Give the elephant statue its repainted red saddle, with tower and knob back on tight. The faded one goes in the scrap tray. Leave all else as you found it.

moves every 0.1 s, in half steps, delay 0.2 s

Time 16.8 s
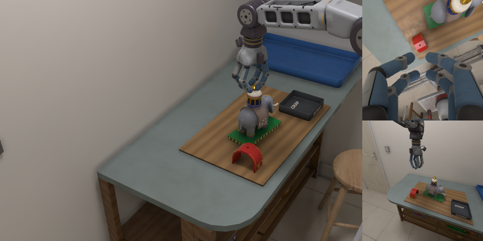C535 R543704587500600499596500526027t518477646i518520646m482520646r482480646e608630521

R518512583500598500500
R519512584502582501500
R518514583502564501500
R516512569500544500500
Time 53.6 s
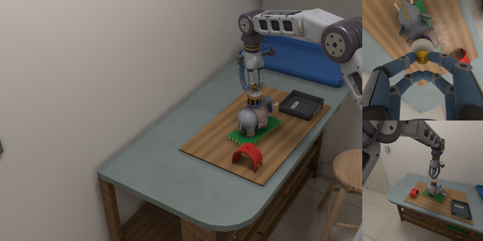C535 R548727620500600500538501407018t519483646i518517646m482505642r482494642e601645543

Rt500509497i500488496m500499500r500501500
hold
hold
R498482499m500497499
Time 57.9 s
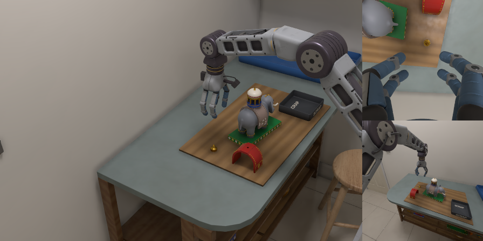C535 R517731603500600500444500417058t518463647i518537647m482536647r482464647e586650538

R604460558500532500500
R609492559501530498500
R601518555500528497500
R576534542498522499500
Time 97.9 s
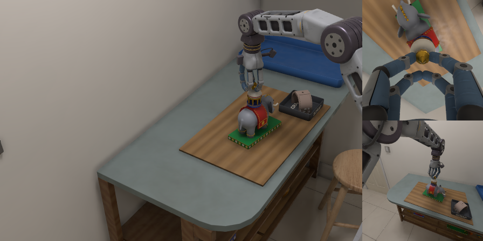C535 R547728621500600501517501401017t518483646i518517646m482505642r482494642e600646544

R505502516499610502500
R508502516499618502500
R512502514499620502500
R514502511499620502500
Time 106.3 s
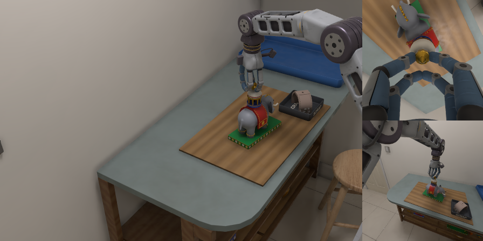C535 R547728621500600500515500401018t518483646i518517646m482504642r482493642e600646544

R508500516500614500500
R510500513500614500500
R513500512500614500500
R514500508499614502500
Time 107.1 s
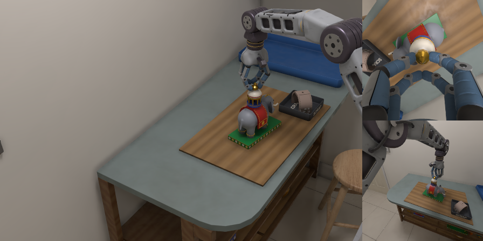C535 R552728626500600500400500494018t518483646i518517646m482504642r482493642e602647547

R514500491499612502500
R511500488500612500500
R511500486500614500500
R508500483500614500500
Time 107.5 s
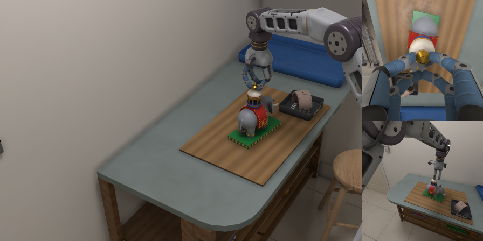C535 R555728625500600500428500570018t518483646i518517646m482504642r482493642e604645545

R503500482500614500500
R499500482499614502500
R495500484499614502500
R492500484500614500500
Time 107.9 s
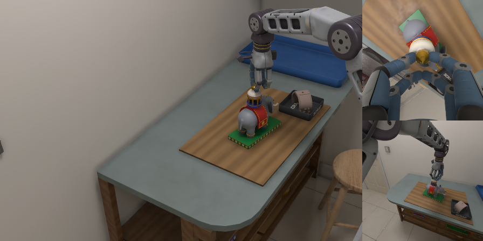C535 R557728621500600500504500600018t518483646i518517646m482504642r482493642e605642542

R491500486500614500500
R487500488500614500500
R484500491500614500500
R484500495500614500500
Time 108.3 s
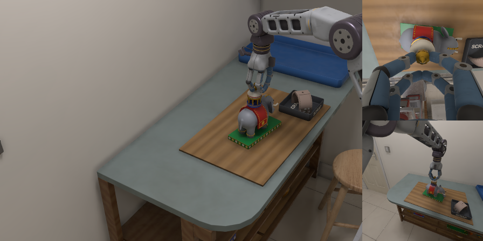C535 R555728618500600500577500564018t518483646i518517646m482504642r482493642e605641540

R483500500499614502500
R483500502499614502500
R484500505500610500500
R488500506500590500500
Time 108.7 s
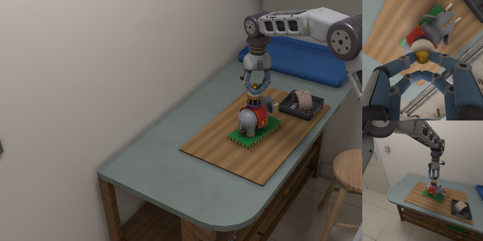C535 R551728617500600500599500485018t518483646i518517646m482504642r482493642e603643541

R491500506500566500500
R496500502500536500500
hold
hold
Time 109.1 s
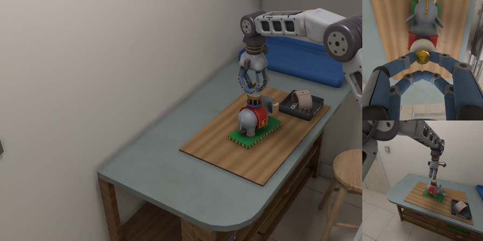C535 R549728618500600500574500432018t518483646i518517646m482504642r482493642e601644542

Rt500515494i500478491m500488494r500513494
R500500500500498500500t500505498i500492497m500496498r500504498
R500500500500496500500t500499500i500500501m500501500r500499500
R503500500500492500500i500501500
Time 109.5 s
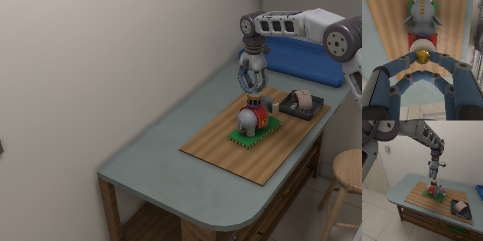C535 R549728618500600500573500431019t518483647i518518647m482504642r482493643e601644542

R504500498500480500500t500499500
R505500496500462500500i500500499m500501500r500499500
R509500494500430500500t500498500i500503500m500502500r500498500
R514500495500402500500t500494500i500505500m500509502r500492502
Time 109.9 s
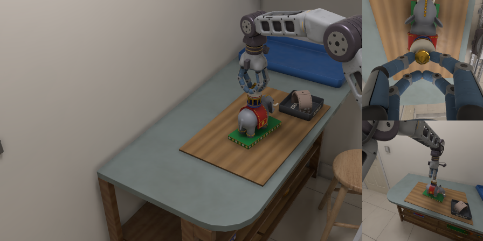C535 R549728618500600500583500444022t518481647i518519647m482506643r482491643e602643542

R517500498500388500500t500495500m500513503r500489503
R517500500500386500500t500498500i500502500m500513503r500489503
R518500503502386501500t500501500m500509502
R517500508502386501500m500505501r500496501
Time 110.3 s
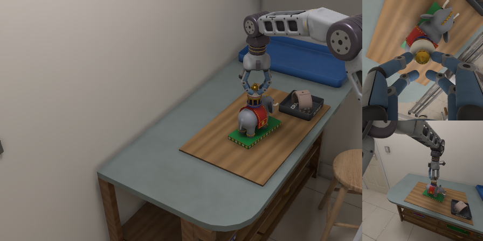C535 R553728617500600500598500517031t518476647i518523647m482517645r482482646e604642540

R514500511501386498500m500503501
R510500513501386498500r500498500
R508500516500386500500
R505500516500386500500m500501500r500499500
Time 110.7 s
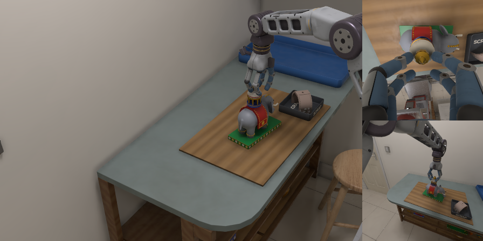C535 R556728619500600500553500585030t518477647i518523647m482522647r482478647e605642541

R501500518501386498500
R497500518501386498500
R494502515500386500500
R489500514500386500500
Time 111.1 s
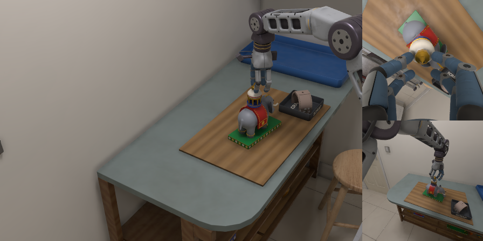C535 R556728623500600500472500596030t518477647i518523647m482523647r482477646e605644544

R488498513501386498500
R486500509501386498500
R484500505500386500500
R483500502500386500500
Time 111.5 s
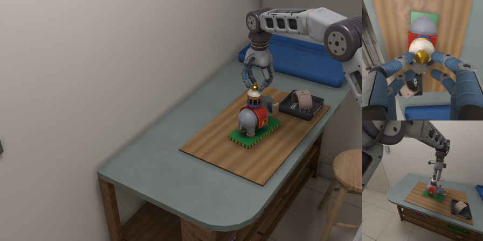C535 R554728626500600500410500543030t518477647i518523647m482523647r482477646e603646546

R483500500500386500500
R482500497501386498500
R485502494501386498500
R487500488500386500500
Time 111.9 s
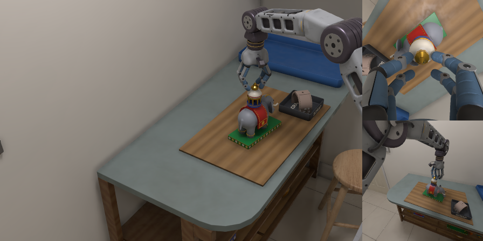C535 R550728626500600500408500461030t518477647i518523647m482523647r482477646e601648547

R490500487500386500500
R492500484500386500500
R495500484501386498500
R498500483501390498500
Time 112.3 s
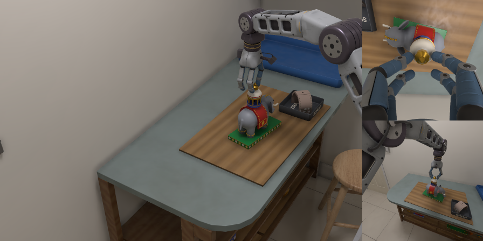C535 R548728623500600500467500405030t518477647i518523647m482523647r482477646e600647546

R501500486500410500500
R503500490500434500500
R504498495500464500500
R501500498
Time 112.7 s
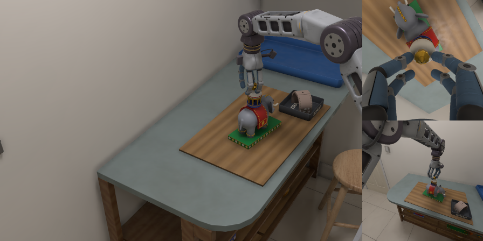C535 R548728620500600500533500406030t518477647i518523647m482523647r482477646e600645543

hold
R500502500500500500500
hold
R500500500t500502500i500498500m500498500r500501500
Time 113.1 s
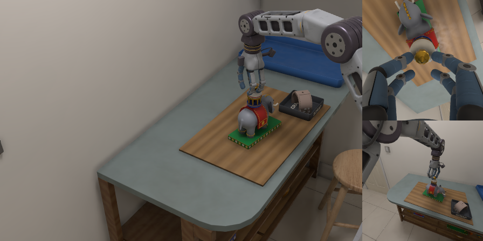C535 R548728620500600500538500408030t518477647i518523647m482523647r482477646e601645543

Rt500505500i500495500m500495500r500505500
Rt500505500i500495500m500495500
Rt500505500i500495500m500495500r500505500
Rt500501500i500494500m500495500r500505500
Rt500502500i500498500m500499500r500501500
